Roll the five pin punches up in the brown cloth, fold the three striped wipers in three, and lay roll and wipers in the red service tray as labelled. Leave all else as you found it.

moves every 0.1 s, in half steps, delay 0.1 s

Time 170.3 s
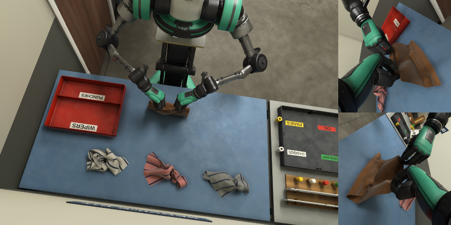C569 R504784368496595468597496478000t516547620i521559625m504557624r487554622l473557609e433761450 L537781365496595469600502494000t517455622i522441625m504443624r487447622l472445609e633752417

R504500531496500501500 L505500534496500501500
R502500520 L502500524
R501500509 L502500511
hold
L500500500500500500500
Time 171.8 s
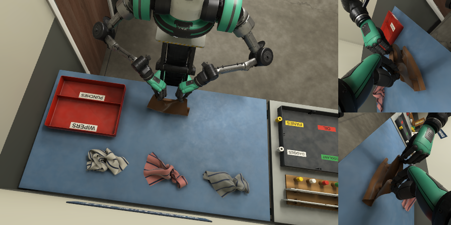C569 R505786382496593463597496478000t516547620i521559625m504557624r487554622l473557609e428760461 L539784379495593463600503494000t517455622i522441625m504443624r487447622l472445609e640751425

R502516530496500501500 L507518530
R501518528497500501500 L507520530496500499500
R502520524497500501500 L505520527496500499500
R502520524496500501500 L504522525496500501500
R503522522 L503524522
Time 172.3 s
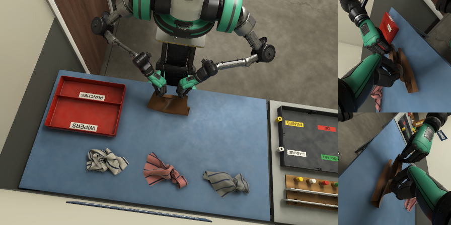C569 R506791389495591459598496478000t516547620i521559625m504557624r487554622l473557609e425758470 L540790387495591459600502494000t517455622i522441625m504442624r487447622l472445609e644751433

R502524520497500501500 L503526522497500501500
R500526519 L503528520
R500526517497500501500 L504530518498500499500
R500528517 L505532517498500499500
R501530515498500499500 L505534517
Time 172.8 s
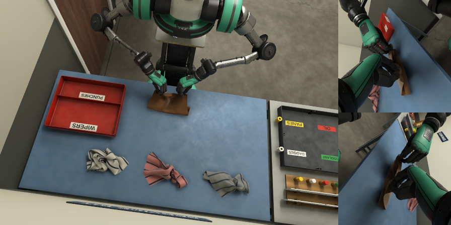C569 R506797394494590458598496478000t516547620i521559625m504557624r487554622l473557609e425757475 L541796392495591458600503494000t517455622i522441625m504442624r487447622l472445609e646751436

R502530513498500499500 L504536514497500501500m501507497
R500530511497500501500 L502534511
R502524507 L501526509498500499500
R501514504 L501516504
R499506502 L501508503
